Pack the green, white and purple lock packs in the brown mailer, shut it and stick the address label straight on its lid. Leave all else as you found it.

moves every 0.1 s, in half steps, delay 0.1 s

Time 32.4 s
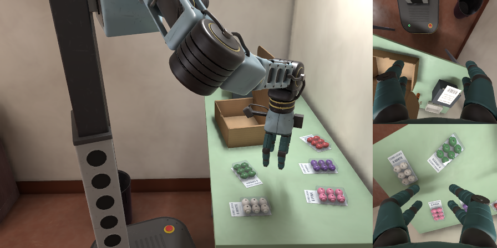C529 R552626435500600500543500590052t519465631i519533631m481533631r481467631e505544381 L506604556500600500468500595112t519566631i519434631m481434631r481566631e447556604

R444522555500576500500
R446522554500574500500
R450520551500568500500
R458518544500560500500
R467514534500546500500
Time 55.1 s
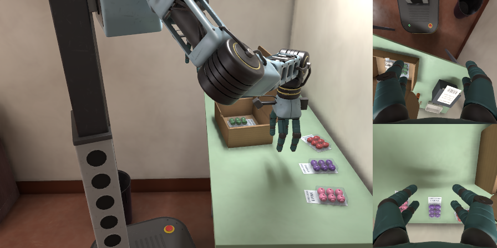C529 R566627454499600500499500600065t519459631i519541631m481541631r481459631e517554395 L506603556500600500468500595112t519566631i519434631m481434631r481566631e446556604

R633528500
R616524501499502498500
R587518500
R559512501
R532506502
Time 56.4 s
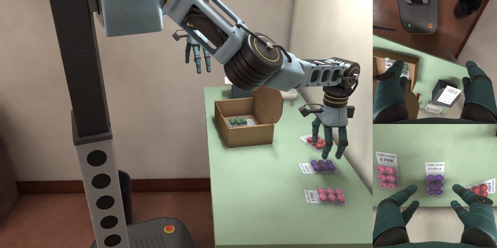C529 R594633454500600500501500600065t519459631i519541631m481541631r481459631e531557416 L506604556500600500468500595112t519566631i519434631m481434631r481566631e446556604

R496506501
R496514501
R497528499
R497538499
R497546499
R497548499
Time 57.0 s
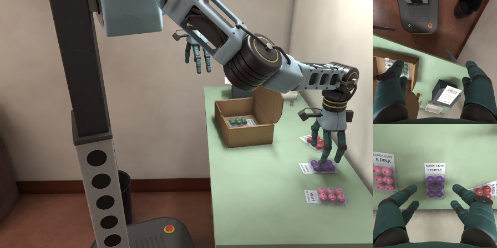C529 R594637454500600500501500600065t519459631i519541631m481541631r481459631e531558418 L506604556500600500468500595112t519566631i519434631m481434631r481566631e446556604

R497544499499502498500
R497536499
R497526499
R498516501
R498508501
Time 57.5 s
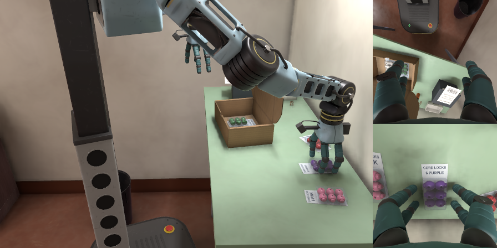C529 R594647454500600500502500600065t519459631i519541631m481541631r481459631e531560424 L506604556500600500468500595112t519566631i519434631m481434631r481566631e446556604

hold
hold
hold
Rt500512500i500488500m500488500r500512500
hold
Rt500512500i500488500m500488500r500512500
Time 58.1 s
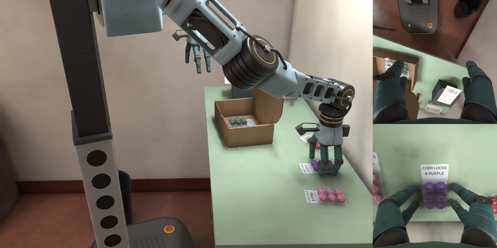C529 R594648454500600500502500600062t519461631i519539631m481539631r481461631e531560425 L506604556500600500468500595112t519566631i519434631m481434631r481566631e446556604

Rt500501500i500496500m500496500r500504500
Rt500502499i500497499m500497499r500503499
Rt500503499i500497499m500497499r500503499
hold
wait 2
R497488499t500501500
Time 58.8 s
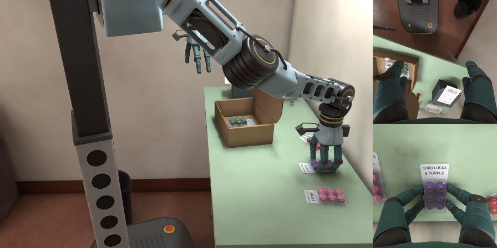C529 R594648454500600500502500600040t519473630i519529631m481529631r481471631e531560425 L506604556500600500468500595112t519566631i519434631m481434631r481566631e446556604

R497476499i500498500
R496456499m500498500r500502500
R487440500
R466428499i500498500
R441426499
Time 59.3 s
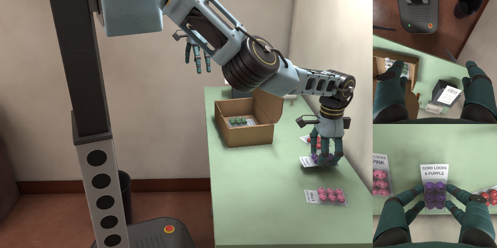C529 R593640454501600500502500600040t519473631i519528631m481528631r481472631e530559420 L506604556500600500468500595112t519566631i519434631m481434631r481566631e446556604

R405434500501498502500m500498500
R378446501i500498500r500502500
R356458500501496502500t500502500
R349462504e447472417
R355468515501496502500
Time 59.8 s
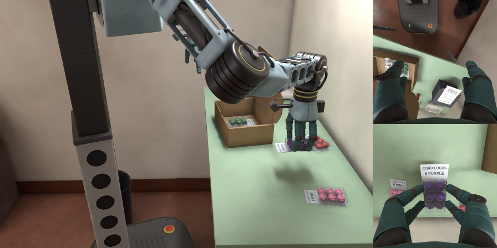C529 R571628454501600500501500600039t519473631i519528631m481528631r481472631e521557401 L506604556500600500468500595112t519566631i519434631m481434631r481566631e446556604

R370472533i500497500m500498500
R397480564499496504500r500502500
R426488594499494504500
R453496623501492502500t500502500m500498500
R473500644500492500500
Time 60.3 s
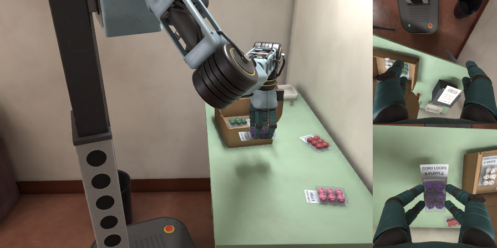C529 R548623466500600500497500600037t519474631i519527631m481527631r481473631e515557396 L506603556500600500468500595112t519566631i519434631m481434631r481566631e447556604

R482500654500492500500i500498499r500503499
R485500657501490502500m500497500
R486502654502490499500
R486508648502492499500i500497500r500502500
R488524627502494499500t500502500
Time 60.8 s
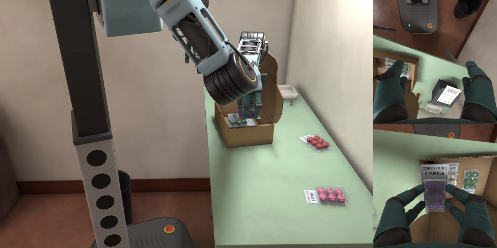C529 R544624501500600499490501600036t519474631i519527631m481526631r481474631e521569428 L506604556500600500468500595112t519566631i519434631m481434631r481566631e447556604

R491542598502494499500
R494560563r500502500
R499570534t500502500r500503500
R499568511i500497499m500497499
R500556500
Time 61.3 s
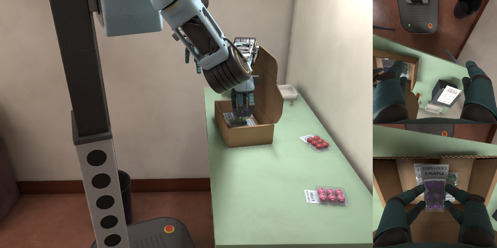C529 R543634516500600499487501599035t519475631i519526631m481526631r481474631e521570443 L506604557500600500468500595112t519566631i519434631m481434631r481566631e446556604

R499538496t500502499
R499524496
hold
hold
Rt500501500
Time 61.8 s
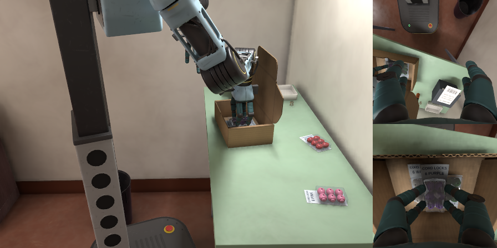C529 R543641516500600500488500599032t519476630i519525631m481525631r481475631e519571445 L506604556500600500468500595112t519566631i519434631m481434631r481566631e446556604

hold
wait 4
R501500496
hold
hold
hold
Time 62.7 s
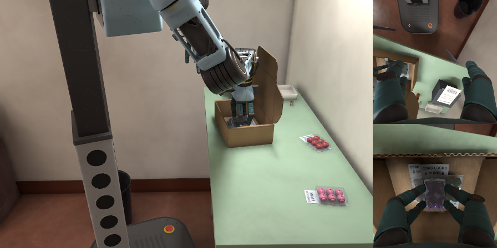C529 R543641515500600500488500599032t519476631i519525631m481525631r481475631e519571444 L506604556500600499468500595112t519566631i519434631m481434631r481566631e446556604

Ri500498500m500498500
Rt500498500i500501500m500501500r500499499
Rt500493501i500506501m500506501r500494500
Rt500490500i500509500m500509500r500491500
Rt500491500i500508500m500509500r500492500
Rt500495500m500506500
R497498499
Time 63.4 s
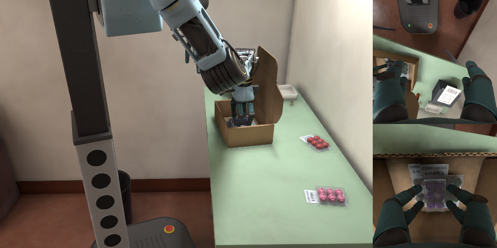C529 R543641515500600500488500599049t519467631i519532631m481532631r481468631e519571444 L506604556500600499468500595112t519566631i519434631m481434631r481566631e446556604

Rm500501500
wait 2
R497488499 L506496498500506500500t500488500i500512500m500512500r500488500
R495474497 L516494497499514498500
R492450496 L534488495497530497500t500489500i500511500m500511500r500489500
R490428491500496500500 L550484492494544496500t500489499i500510499m500510499r500490499
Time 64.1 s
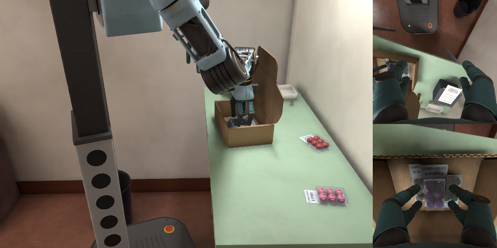C529 R543640515500600500488500599053t519465631i519534631m481535631r481466631e519571444 L507603556500600499471501596099t519557632i519442632m481442632r481558632e447556603

R492408477502488499500 L566478490494558494500t500489500i500511500m500511500r500489500
R499396458504476499500 L577476489494566494500t500489500i500511500m500511500r500489500
R507392432506460498500 L585472488491572492500t500488500i500512500m500512500r500488500
R514394409508446497500 L587472488491574492500t500494500i500511500m500511500r500489500
R517398389509436497500 L585472488491574492500t500495500i500504500m500504500r500496500
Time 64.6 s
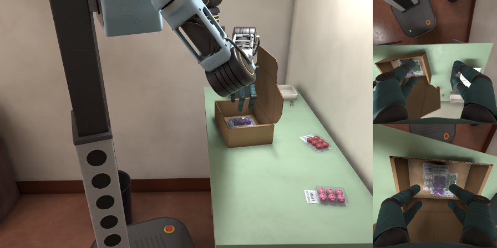C529 R542621510501600503476498597053t519465631i519534631m481535631r481465631e523569434 L521599555502600494512506599068t519541631i519457631m481457631r481543631e459556602

R521400381512430498500 L583474489493574492500t500497500i500505500m500505500r500495500
R524406382511428496500 L578478493492574490500t500496499i500505499m500505499r500495499
R525412392509428497500 L573484497492574488500t500489498i500516497m500516497r500484497
R528430415509432495500 L566490501493572485500t500496499i500505499m500505499r500495499
R530448439509436495500 L560494503492572484500t500502501i500498501m500498501r500502501
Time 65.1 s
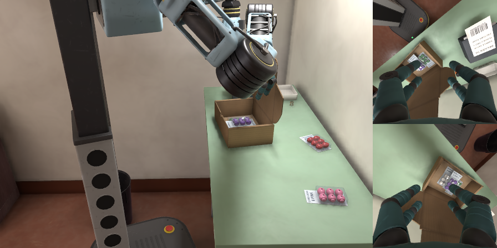C529 R548600487501599512433492573053t519465631i519534631m481535631r481465631e526556407 L539594553502599486562510577049t519533630i519468631m481468631r481532631e473553599

R537470466508436493500 L557498506492572484500i500493501m500493501
R544484487508434491500 L555500507492572484500i500495501r500505501
R551496500509432489500 L549500507494566483500
R553498506510428486500 L542502505495558485500
R551500506510432486500 L531500504496544489500
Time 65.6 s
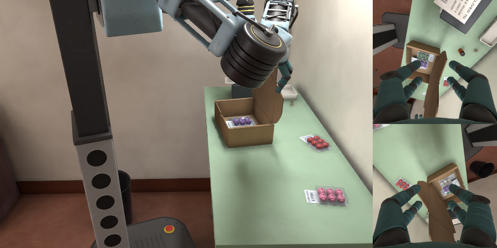C529 R556594479498598518406493532053t519465631i519534631m481535631r481465631e527548399 L552594554503598479594505534052t519534631i519466631m481466631r481534631e481550596

R544500506511438488500 L522498501497530492500
R533500504508452491500 L511498501498516494500
R522500503506468492500
R511498501503482495500
hold
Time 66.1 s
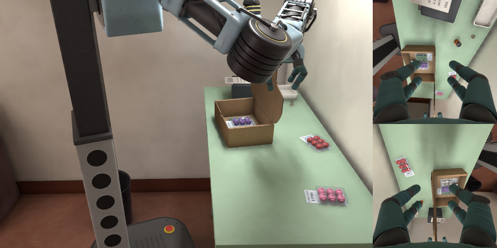C529 R565594481497597524400499491053t519465631i519534631m481535631r481465631e530546401 L557594554503597476599500513052t519534631i519466631m481465631r481534631e484548595

R500498500 L496500501500500500500
hold
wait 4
R496498501 L496496499
hold
hold
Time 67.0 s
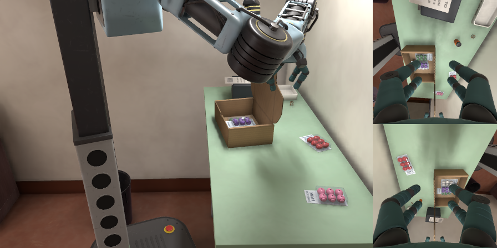C529 R566594481497597524401500487053t519465631i519534631m481535631r481465631e530546401 L557594555503597476599500513052t519534631i519466631m481465631r481534631e484548595

R496500501
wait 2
R498504501t500505500i500495500m500495500r500505500 L497506499t500495500i500505500m500505500r500495500
R497510503 L499512496
R497524505t500505500i500495500m500495500r500505500 L497524492t500495500i500505500m500505500r500495500
R496534508t500505500i500495500m500495500r500505500 L499534490t500495500i500505500m500505500r500495500
